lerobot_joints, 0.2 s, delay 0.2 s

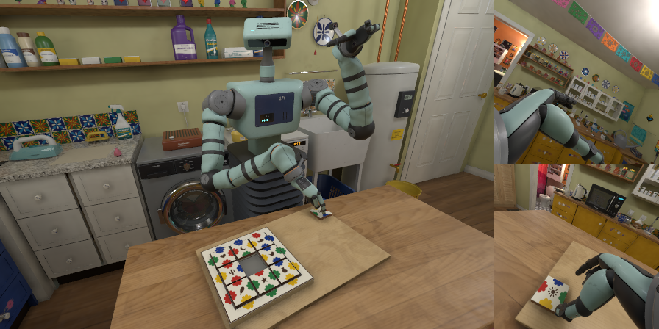R joints 27 22 -33 117 46 -97 89, 449 -50 60, 1 39 -92, 100 -3 0, 40, tips 13 3 104, 13 75 105, 6 36 62. L joints 68 12 -5 126 55 -100 124, 452 3 548, 32 -94 -10, -91 -28 -30, 81, tips 13 10 103, 18 -89 104, 3 -89 105. Torso joints 296. Camera 941 -482 487, -85 34 -40, 39 92 -5
{"right_j1.pos": 26.5, "right_j2.pos": 22.2, "right_j3.pos": -32.6, "right_j4.pos": 117.4, "right_j5.pos": 46.0, "right_j6.pos": -96.7, "right_j7.pos": 88.7, "right_grip.pos": 50, "right_thumb_x.pos": 12.9, "right_thumb_y.pos": 3.1, "right_thumb_z.pos": 104.2, "right_index_x.pos": 12.6, "right_index_y.pos": 75.1, "right_index_z.pos": 105.3, "right_middle_x.pos": 5.5, "right_middle_y.pos": 36.2, "right_middle_z.pos": 62.1, "left_j1.pos": 68.3, "left_j2.pos": 12.4, "left_j3.pos": -4.5, "left_j4.pos": 126.3, "left_j5.pos": 55.1, "left_j6.pos": -100.1, "left_j7.pos": 123.9, "left_grip.pos": 100, "left_thumb_x.pos": 12.7, "left_thumb_y.pos": 10.3, "left_thumb_z.pos": 103.3, "left_index_x.pos": 17.8, "left_index_y.pos": -89.0, "left_index_z.pos": 104.3, "left_middle_x.pos": 3.4, "left_middle_y.pos": -89.5, "left_middle_z.pos": 105.3, "t1.pos": 296.2}

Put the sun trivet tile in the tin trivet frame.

{"right_j1.pos": 26.2, "right_j2.pos": 23.1, "right_j3.pos": -33.9, "right_j4.pos": 115.6, "right_j5.pos": 47.3, "right_j6.pos": -89.9, "right_j7.pos": 83.0, "right_grip.pos": 50, "right_thumb_x.pos": 12.9, "right_thumb_y.pos": 3.2, "right_thumb_z.pos": 104.2, "right_index_x.pos": 12.6, "right_index_y.pos": 75.2, "right_index_z.pos": 105.3, "right_middle_x.pos": 5.5, "right_middle_y.pos": 36.1, "right_middle_z.pos": 62.1, "left_j1.pos": 68.3, "left_j2.pos": 12.4, "left_j3.pos": -4.5, "left_j4.pos": 126.3, "left_j5.pos": 55.1, "left_j6.pos": -100.1, "left_j7.pos": 123.9, "left_grip.pos": 100, "left_thumb_x.pos": 12.7, "left_thumb_y.pos": 10.2, "left_thumb_z.pos": 103.3, "left_index_x.pos": 17.8, "left_index_y.pos": -89.0, "left_index_z.pos": 104.3, "left_middle_x.pos": 3.4, "left_middle_y.pos": -89.4, "left_middle_z.pos": 105.3, "t1.pos": 296.2}
